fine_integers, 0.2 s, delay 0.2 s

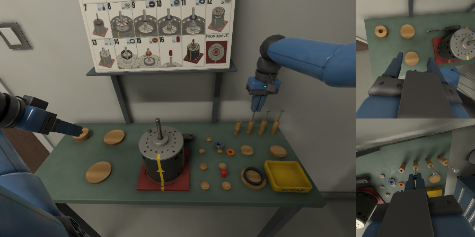R 616 -169 921, 0 0 -100, -8 -100 0, 9. L 453 445 1022, 53 -22 -82, -39 -92 0, 66. Base. Camera 105 140 1314, 77 -1 -64, -5 -100 -5
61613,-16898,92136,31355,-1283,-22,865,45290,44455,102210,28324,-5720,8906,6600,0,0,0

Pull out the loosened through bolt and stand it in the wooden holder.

61631,-16893,91703,31358,-1283,12,2265,45274,44462,102212,28320,-5720,8908,6600,16,16,0
